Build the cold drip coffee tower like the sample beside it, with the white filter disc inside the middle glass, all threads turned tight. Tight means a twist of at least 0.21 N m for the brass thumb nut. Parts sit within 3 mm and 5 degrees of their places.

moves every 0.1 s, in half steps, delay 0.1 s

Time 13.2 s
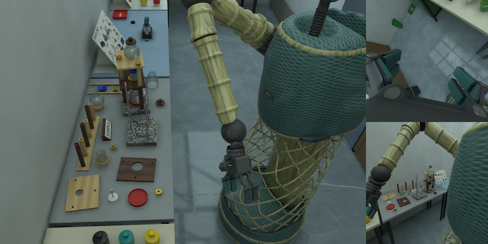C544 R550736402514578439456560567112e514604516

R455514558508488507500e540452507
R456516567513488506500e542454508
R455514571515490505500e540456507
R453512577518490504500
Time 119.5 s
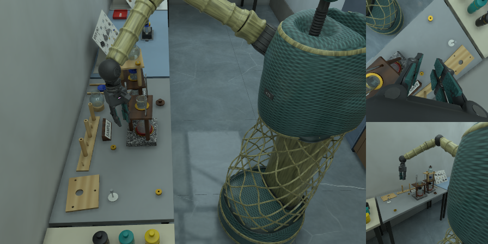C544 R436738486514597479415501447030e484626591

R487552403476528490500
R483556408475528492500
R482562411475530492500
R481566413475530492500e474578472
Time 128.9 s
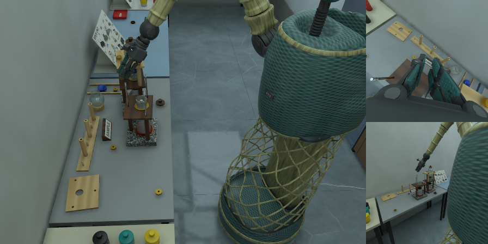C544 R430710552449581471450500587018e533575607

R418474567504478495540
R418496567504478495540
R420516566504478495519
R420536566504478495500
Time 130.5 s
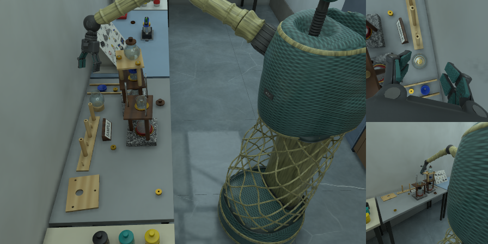C544 R375748610486592463406500535079e493650639

R499568584506484500500
R503572579506484500500
R505578572506486500500
R508584564504492499500
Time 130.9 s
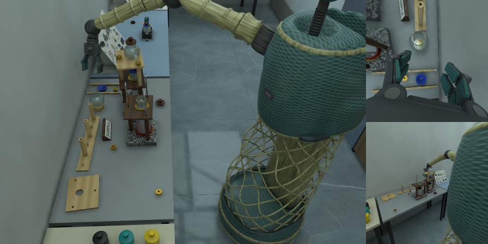C544 R374764629492593465403500523079e489664639

R509590554
R509594541
R510596527
R509586511
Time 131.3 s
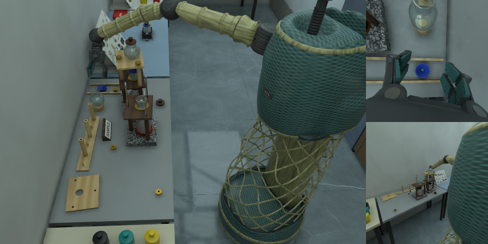C544 R376785641493594466402501520079e487680637

R506566500
R506532494
R509504492
hold
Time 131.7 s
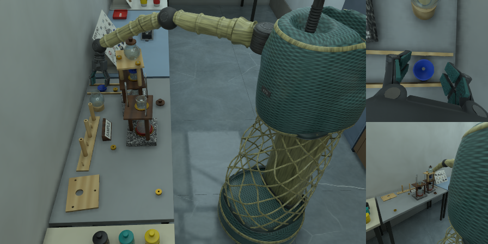C544 R375798643493594466402500521079e486685636

hold
R510504491
R509520492
R508526494
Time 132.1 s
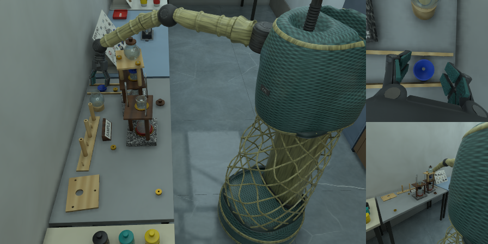C544 R376799642493594466402500520079e486684636

R508522496
R508516496
R507508498
R506502496
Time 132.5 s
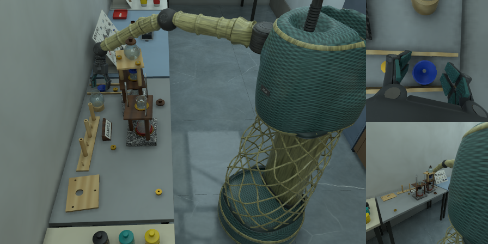C544 R376804642493594466402500520079e486688635

hold
hold
R507500498502500501463
hold
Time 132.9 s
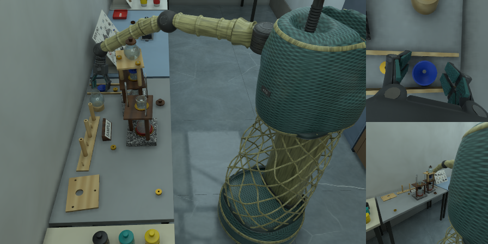C544 R376804642492594467402499520079e485690634

hold
hold
hold
R504498499
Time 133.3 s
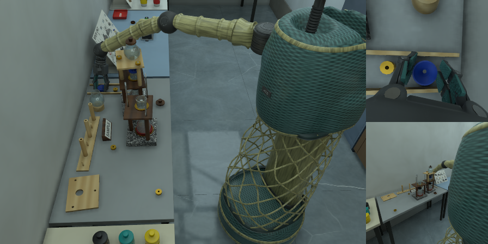C544 R376804642493594467402499520055e485691633

hold
hold
hold
R505484498
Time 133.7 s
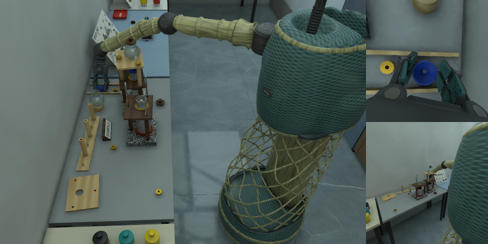C544 R376804642492594467402499520055e485692633

R505464498
R506436496
R506414489
R509400480e516448529
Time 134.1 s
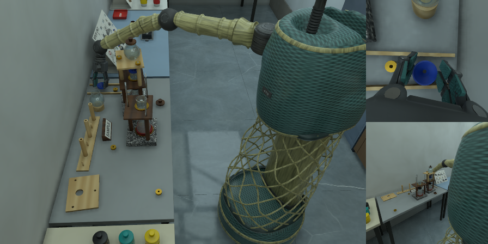C544 R376795642492594467402499521055e487680638

R511396468e516448527
R512396460e517448518
R513396449
R517398443
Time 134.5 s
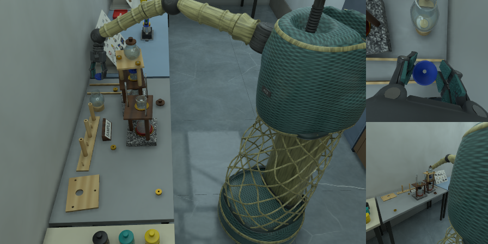C544 R377774635492594467402499521055e493662645

R519402437501498498500
R523404434501496498500
R523410432501494498500
R526412429501492498500
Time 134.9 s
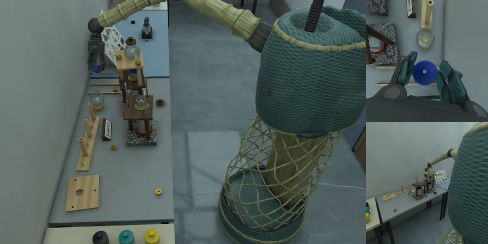C544 R381753623492594467402499519055e498646647

R530416426499492497500
R534420425499492497500
R538424426501492498500
R543428430501492498500e518478508
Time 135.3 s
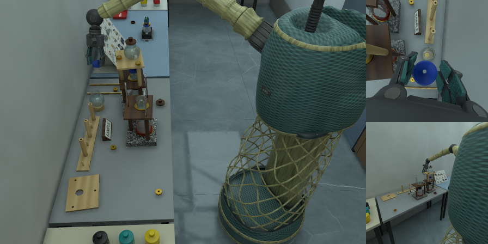C544 R387735608495594466401499514055e503633646

R549432432501492498500
R554438434498492499500
R558442435498492499500
R563450439499492497500
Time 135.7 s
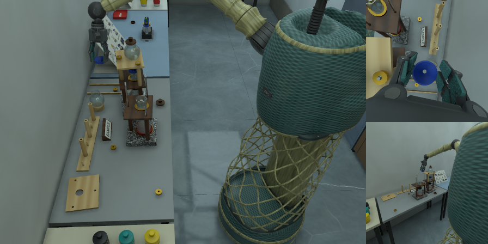C544 R399720592496594467400499508055e510624648

R566456442499492497500e528486524
R572466444499492497500e531488527
R577474448499492497500
R584478440499492497500
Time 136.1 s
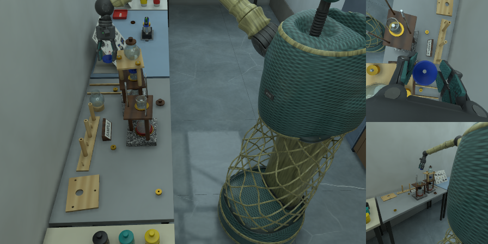C544 R416710577499594466400500501055e517619652

R589482431498492499500
R592494428500494500500
R593506430500494500500
R591520432e513490505
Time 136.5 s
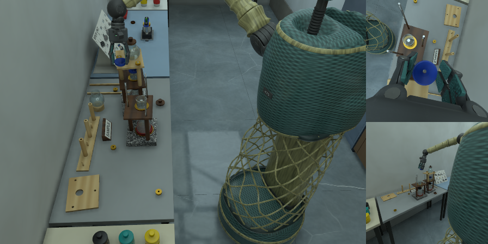C544 R432709565500594466400499497055e523611652

R586534439501496498500
R574548445
R558560448
R534576457
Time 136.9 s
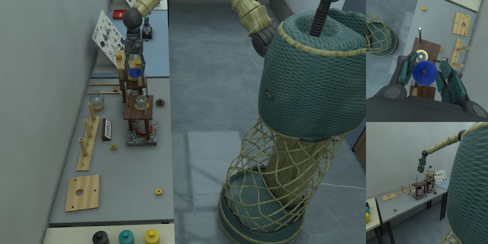C544 R451718550501594467400500495055e522608648

R516586465e455520470
R505582479
R501570492
R500542500
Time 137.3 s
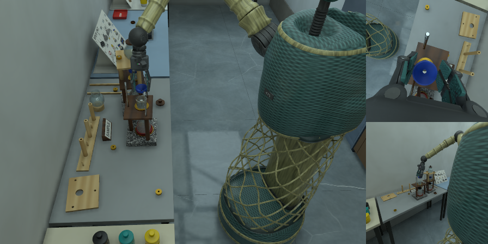C544 R453736545502594466400500495055e513612642

hold
hold
hold
R497510497
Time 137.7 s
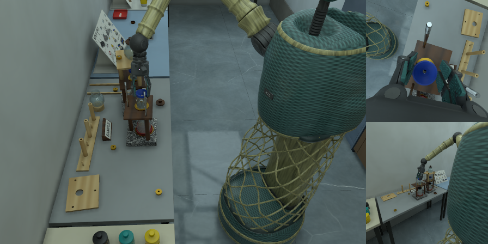C544 R454737545502594466400500495055e512613641

R492522497
R494526498
R498522499
R501516498
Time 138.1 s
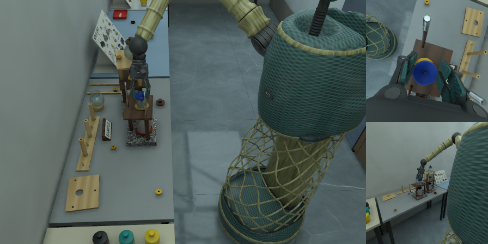C544 R452742545502594466400500495055e510615640

R501510498
R500504500
hold
hold
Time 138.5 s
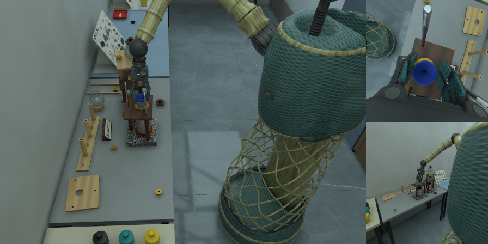C544 R452744545502594466400500495055e509615639

hold
R503500499
R503500499500500500517
hold
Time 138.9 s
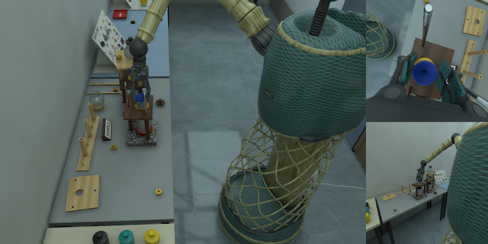C544 R453744545502594466400500495058e509615639

hold
hold
hold
hold
R501470498
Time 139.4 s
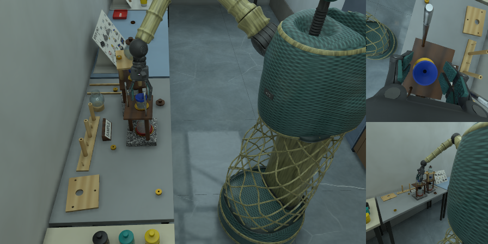C544 R453743545502594466400500495072e509615639

R503440499
R508416503502502501500
R509406505504504499500e545462516
R499406504506504500500
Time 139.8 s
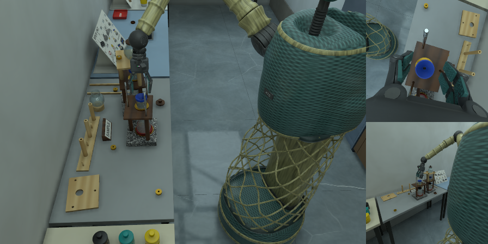C544 R453727545501594467400500497072e517608643

R482414502506504500500
R454434493507504498500
R428456482507506498500
R409480475509506499500
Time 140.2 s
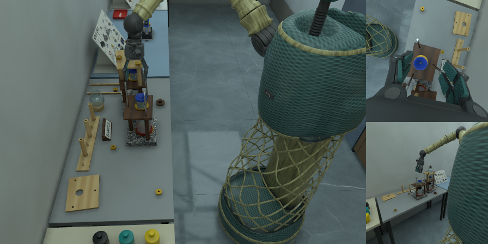C544 R444713544500596472400500500072e518602637

R400496472508506501472
R399508474508506501500e441516425
R400518478510508501500e439524426
R400528485510508501500e439530424
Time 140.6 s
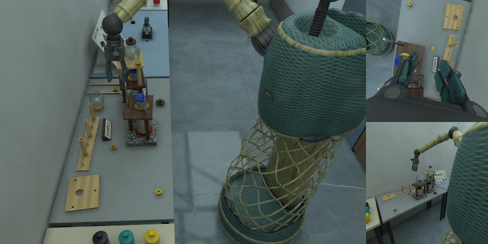C544 R422714539500598479400501505044e506605621

R403538488508508501500
R408550492508506501500
R412560497510506501500
R417568501510508501500
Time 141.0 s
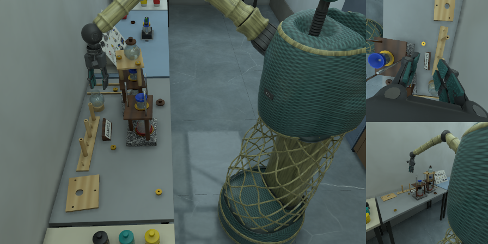C544 R402724538500599485401501510044e493615605

R423576501510508501500
R432582502509508503500
R440588503508508503500
R451594502508506501500
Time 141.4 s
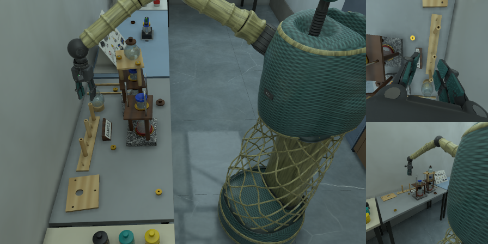C544 R387741538500600492401501516044e483629591

R461600504508506501500e464578456
R472604501508506501500e469578462
R482602502508506501500
R491588501506504502500
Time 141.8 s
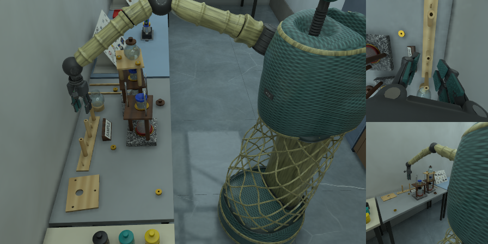C544 R380765538501600499402501520044e476646582

R496568501504502501500
R499536502
hold
hold
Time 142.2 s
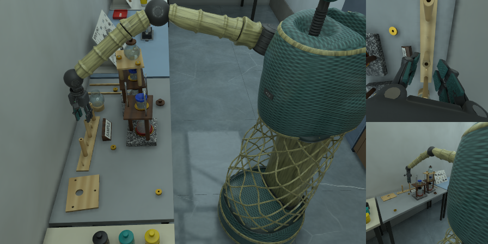C544 R379772539501600500402501521044e474653579

hold
R504518501501500503500
R505536504
R505544504
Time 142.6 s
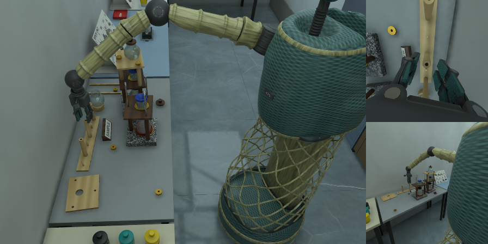C544 R380777539500600500402500521044e474654579

R500540500
R501530498
R503518499
hold
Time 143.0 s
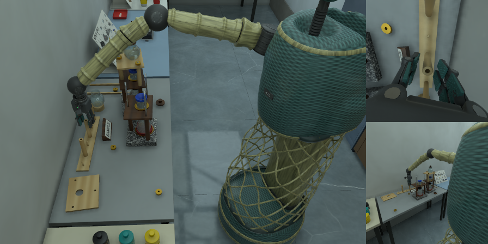C544 R380783539500600500402500521044e473659577

hold
R501498498499500502464
hold
hold
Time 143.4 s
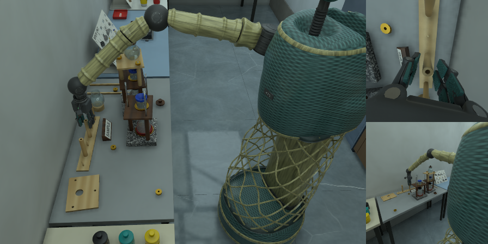C544 R380783539499600500402499521023e473658578

hold
hold
hold
R502484501
R502466501
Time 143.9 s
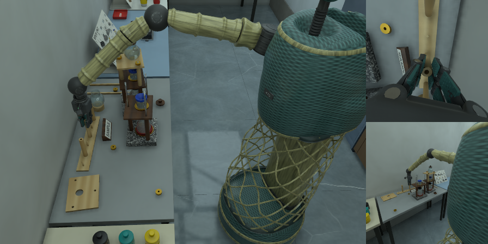C544 R380783539499600500402499521017e473657578

R501440498
R503420499
R504402499e517438518
R510394501501502498500e520434522
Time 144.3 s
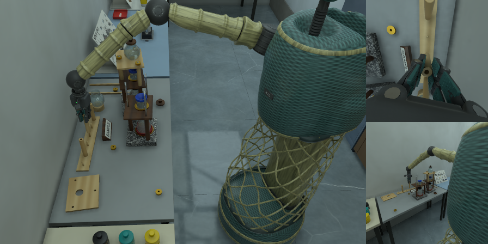C544 R380769539499600500402499521017e476646581

R515390501501510498500e524428517
R522392499500516500500e527422513
R531394496502522501500e533418514
R539394496502524501500e540414514
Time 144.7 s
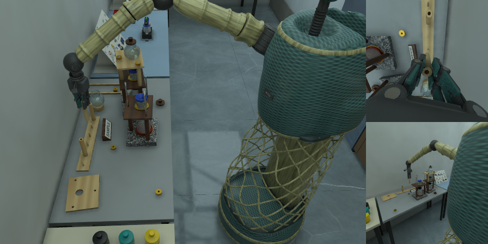C544 R384743539498600500405498531017e482629585

R547396499502526501500
R552400503501528498500
R553402505501528498500
R554404508502526501500
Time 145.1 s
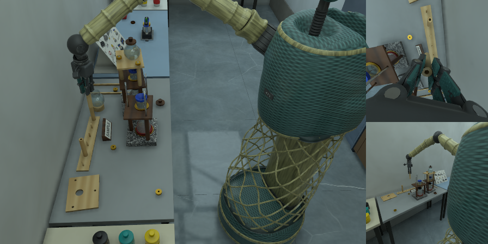C544 R394724539498600501412498547017e493610588

R552402507502526501500
R553400505503524499500
R553400505503520499500e556436515
R553404505501518498500
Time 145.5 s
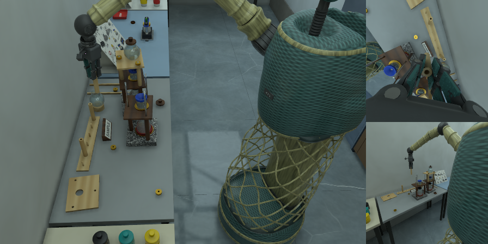C544 R405703541497600502422496562017e506594591

R563412507
R576428507
R591456506
R597486508
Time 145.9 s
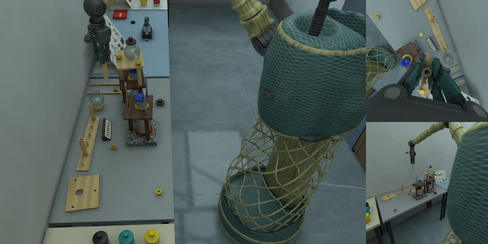C544 R419686543497600502426497567017e521581597

R576518507
R549534504
R521530501
hold
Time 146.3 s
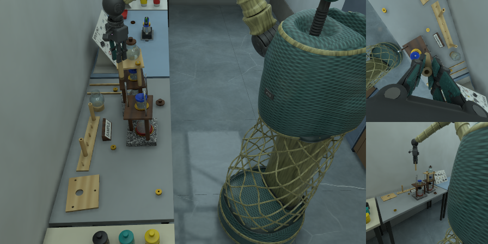C544 R434689544498600502426497567017e526577599

hold
hold
R508514509e499502508
R509530516e497506514
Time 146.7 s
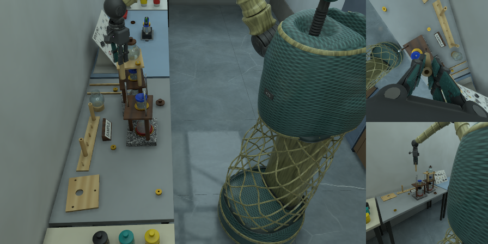C544 R435691545498600502426497567017e526577600

R506534513e493508508
R502530505e492506499
R503528499e491506497
R503528497e489506494
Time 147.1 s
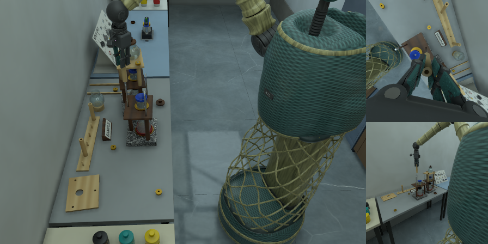C544 R435697547498600502426497567017e524579600

R503526499e489506494
R503524499e491508497
R503516499500502500500e492506499
hold
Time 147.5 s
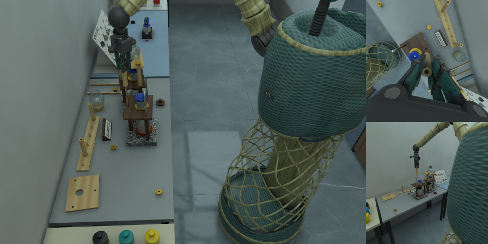C544 R436703546497600502426496567017e523580599

hold
hold
R499520502499498497500
R496542505496500494500
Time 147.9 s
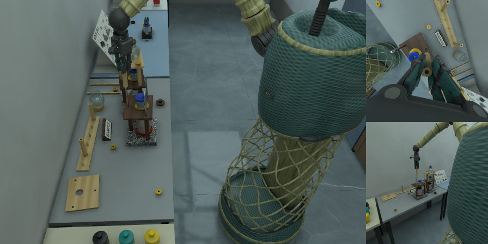C544 R436704546497600502426496567017e522581599

R494560504
R497568503
R500582500
R503590499e459536484
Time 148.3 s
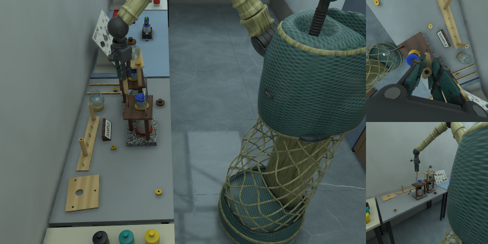C544 R435720547500600500426500568017e514587598

R501580498e462534487
R500562500e470526488
R502536501e482516490
R502520501e492508493
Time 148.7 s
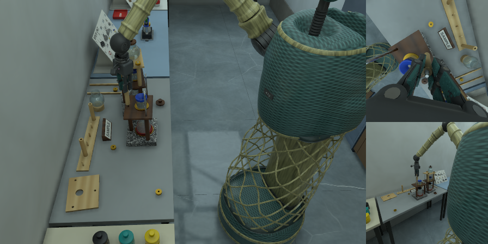C544 R435733547500600500426500568017e507593596

Re497502497
hold
hold
hold
